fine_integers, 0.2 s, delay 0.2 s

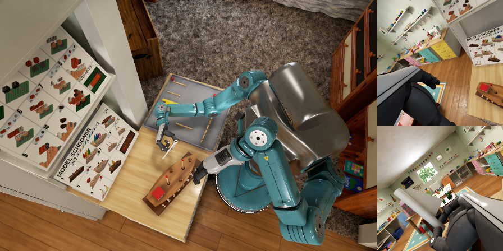R 488 -188 218, -37 92 -16, 93 38 3, 2, tips 18 34 106, 18 57 108, 6 45 63. L 448 70 571, 0 0 -100, -100 0 0, 96, tips 15 12 123, 21 -106 124, 4 -106 125. Base. Camera 610 233 1273, -20 -42 -88, -90 44 0
48781,-18751,21824,-9917,-15248,-8877,166,1794,3437,10581,1836,5750,10807,630,4455,6287,44837,7049,57057,22205,-22184,-33,9600,1520,1199,12310,2117,-10567,12423,409,-10621,12529,0,0,0

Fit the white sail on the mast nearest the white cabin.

53838,-11551,24812,-9117,-12709,-9861,58,1891,4520,9999,2037,4645,10098,632,4462,6285,44826,7054,57061,22199,-22183,-28,9600,1520,1199,12310,2117,-10567,12423,409,-10621,12529,-16,17,1
